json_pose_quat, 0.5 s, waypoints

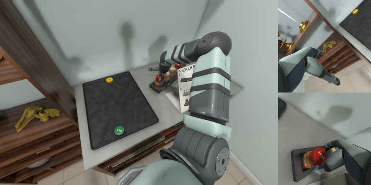R 497 -559 117, 0 0 -100, 62 -78 0, 66, tips 13 0 105, 20 78 105, 5 78 105, -8 34 55. L 380 228 321, 0 0 -100, -100 0 0, 81, tips 13 10 103, 18 -89 104, 3 -89 105, -11 -90 102. Base. Head -39 49. Camera 115 -50 640, 51 -41 -75, -63 -78 0
{"right": {"position": [0.497, -0.559, 0.117], "rotation": [0.000, -0.945, -0.328, 0.002], "gripper": 0.066, "thumb": [0.013, 0.000, 0.105], "index": [0.020, 0.078, 0.105], "middle": [0.005, 0.078, 0.105], "ring": [-0.008, 0.034, 0.055]}, "left": {"position": [0.380, 0.228, 0.321], "rotation": [0.000, 0.706, -0.708, 0.000], "gripper": 0.081, "thumb": [0.013, 0.010, 0.103], "index": [0.018, -0.089, 0.104], "middle": [0.003, -0.089, 0.105], "ring": [-0.011, -0.090, 0.102]}, "base": [0.000, 0.000, 0.000], "head": [-0.676, 0.849]}

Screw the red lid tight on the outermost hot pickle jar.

{"right": {"position": [0.496, -0.559, 0.118], "rotation": [0.000, -0.945, -0.327, 0.002], "gripper": 0.051, "thumb": [0.013, 0.007, 0.105], "index": [0.020, 0.069, 0.105], "middle": [0.005, 0.070, 0.105]}, "left": {"position": [0.379, 0.228, 0.321], "rotation": [0.000, 0.706, -0.708, 0.001]}, "head": [-0.674, 0.849]}
